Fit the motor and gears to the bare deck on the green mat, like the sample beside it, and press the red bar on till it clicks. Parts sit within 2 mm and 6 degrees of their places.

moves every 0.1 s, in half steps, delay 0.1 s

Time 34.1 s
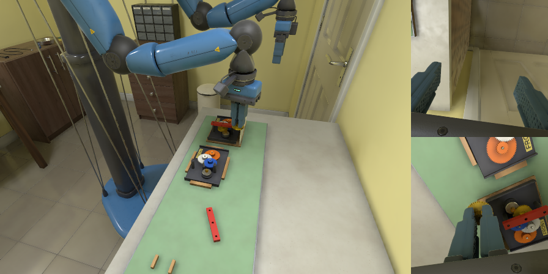C537 R523592380501600501416500554010e447545397 L571569460500600500536500593094e500536486

R431526436499530503500
R432526438501532502500
R436522442500528500500
R444520450498524501500
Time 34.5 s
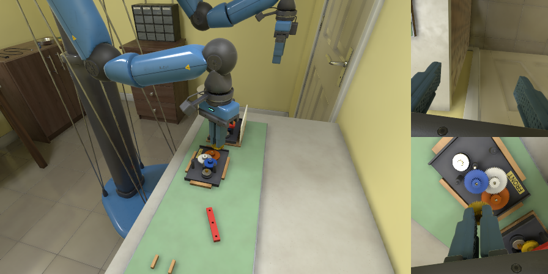C537 R508598366500600501431499572010e435549395 L571569460500600500536500593094e500536486

R460514463498518501500
R475510476498510501500
R489504489498506501500
R497500499500502500500
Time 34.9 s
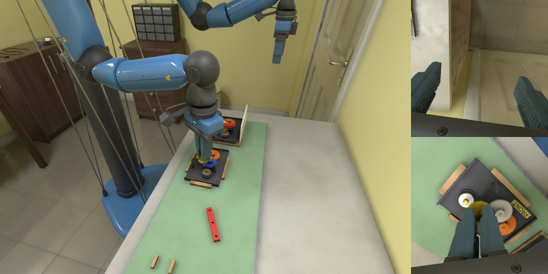C537 R499601359500600500440500580010e429550395 L571569460500600500536500593094e500536486

hold
hold
R498512501
R499522503
